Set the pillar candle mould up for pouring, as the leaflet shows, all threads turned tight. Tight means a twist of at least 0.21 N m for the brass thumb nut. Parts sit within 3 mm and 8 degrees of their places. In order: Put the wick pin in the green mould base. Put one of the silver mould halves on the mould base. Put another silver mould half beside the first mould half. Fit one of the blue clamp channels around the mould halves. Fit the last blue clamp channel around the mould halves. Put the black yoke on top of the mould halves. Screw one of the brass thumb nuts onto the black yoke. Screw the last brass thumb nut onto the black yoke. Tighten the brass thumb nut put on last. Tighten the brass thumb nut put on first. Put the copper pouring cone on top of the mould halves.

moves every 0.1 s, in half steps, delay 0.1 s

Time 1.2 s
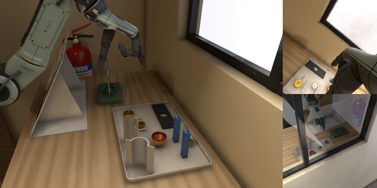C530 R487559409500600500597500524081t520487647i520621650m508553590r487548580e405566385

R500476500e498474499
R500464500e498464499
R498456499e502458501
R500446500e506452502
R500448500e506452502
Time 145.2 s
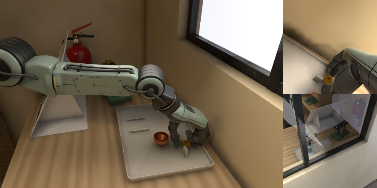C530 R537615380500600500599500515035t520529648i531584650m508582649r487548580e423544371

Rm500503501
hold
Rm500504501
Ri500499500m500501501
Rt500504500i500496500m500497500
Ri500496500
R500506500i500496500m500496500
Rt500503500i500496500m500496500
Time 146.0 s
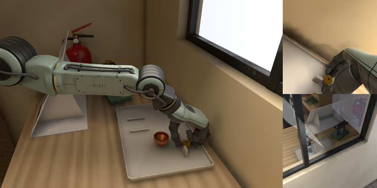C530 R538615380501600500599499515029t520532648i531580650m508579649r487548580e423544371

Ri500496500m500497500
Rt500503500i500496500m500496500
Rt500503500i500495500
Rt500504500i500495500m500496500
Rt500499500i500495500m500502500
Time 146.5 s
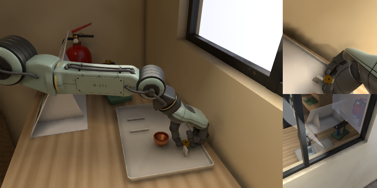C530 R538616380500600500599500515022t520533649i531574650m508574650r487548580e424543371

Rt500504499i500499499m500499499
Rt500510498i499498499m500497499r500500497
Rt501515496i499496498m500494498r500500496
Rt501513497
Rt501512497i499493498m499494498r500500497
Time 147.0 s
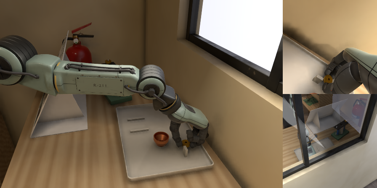C530 R537616380500600500599500515019t520535648i531573650m508574649r487548576e424543371

Rr500500497
Rr500500497
Rr500501497
Ri499494498r500501497
hold
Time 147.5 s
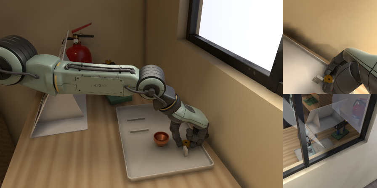C530 R538616380500600500599500515019t520535648i531573650m507574649r487549572e424543371

Rr500501497
hold
hold
R500498500r499502499
R500492500
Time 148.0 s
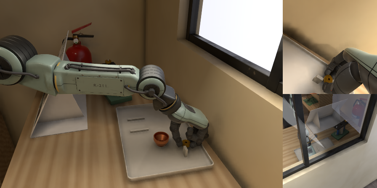C530 R537616380500600500599500515019t520535648i531573650m507574649r487550568e424544371

R500482500
R500474500
R500482500
R500494500
hold
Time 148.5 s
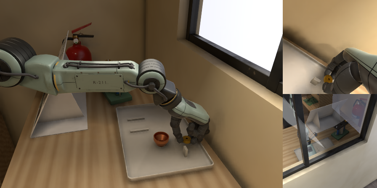C530 R537612380500600500599500515019t520535648i531573650m507574649r486552568e423545371

hold
R498496499
R498486499e498490501
R500474500e499472502
R502460501e499462502
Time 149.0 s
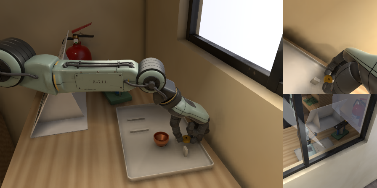C530 R537609380500600500599500515019t520535648i531573650m507574649r486552568e423542371

R499452502e498464501
R499454502e498464501
R498462499e499464502
R498464499e500464500
R500464500e500462500
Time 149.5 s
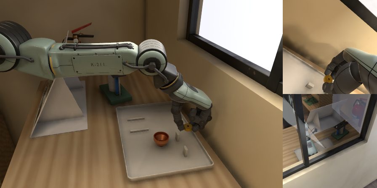C530 R537597380500600500599500515019t520535648i531573650m507574649r486552568e422532371

R500462500e500462500
R500462500e500462500
R500462500e500462500
R500464500e500462500
R500462500e500462500
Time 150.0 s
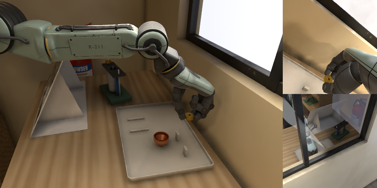C530 R537587380500600500599500515019t520535648i531573650m507574649r486552568e422521371

R500462500e500462500
R500464500e500462500
R500472500e500462500
R500486500e500472500
Re500488500
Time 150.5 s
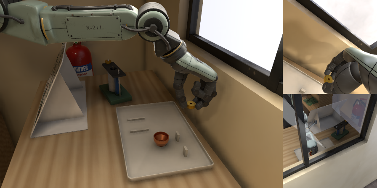C530 R537578380500600500599500515019t520535648i531573650m507574649r486552568e423511371

hold
R500498500
hold
hold
R484496518500492500500
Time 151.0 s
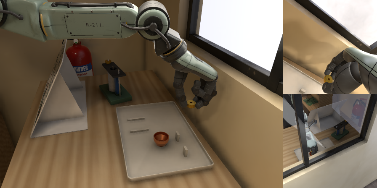C530 R537578380500600500599500515019t520535648i531573650m507574649r486552568e423511371

R461494545500480500500
R447492563500470500500
R437490575500464500500
R431490583500460500500
R428490585499458502500
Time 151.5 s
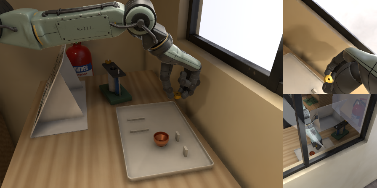C530 R525576395501600500592499538019t520535648i531573650m507574649r486552568e411525376

R427488588501458502500
R425490588501458502500
R425490588501458502500
R427488588501458502500
R427490588501456502500
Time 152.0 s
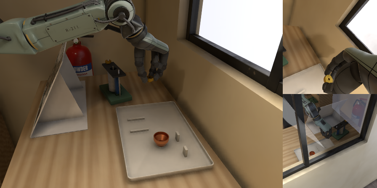C530 R505573419501600499570500571019t520535648i531573650m507574649r486552568e402532382

R427490588501456502500
R427490587501458502500m500494497
R432490580501460502500
R438494571499464502500
R450510562501464502500
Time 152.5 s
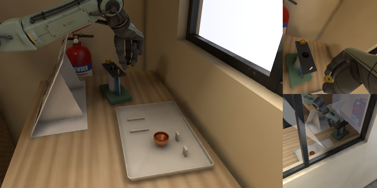C530 R485571443501600499537500593019t520535648i531573650m508573649r486552568e398534390

R460526548501464502500
R477528527502478501500
R493522508502492501500
R500512500
hold
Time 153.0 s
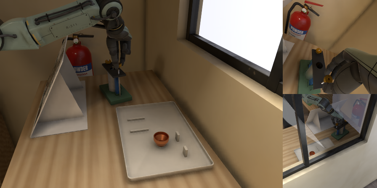C530 R478577451500600500517500598019t520535648i531573650m508573649r486552568e398533392

hold
hold
R499504502
R498506501
R498508499
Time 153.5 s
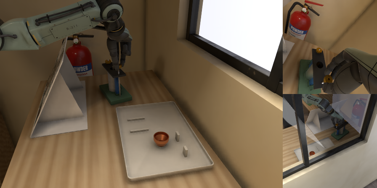C530 R478578451500600500517500598019t520535648i531573650m508573649r486552568e398533392

R500508500
R500510500
R500512500
R500514500
R500512500
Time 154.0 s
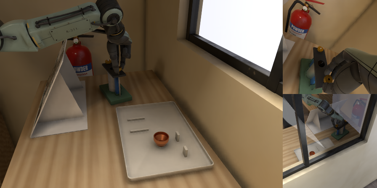C530 R478581451500600500517500598019t520535648i531573650m508573649r486552568e398534392

R500510500
R500508500500504500500
R500504500500524500500
R498500499500546500500
R498500499500556500500
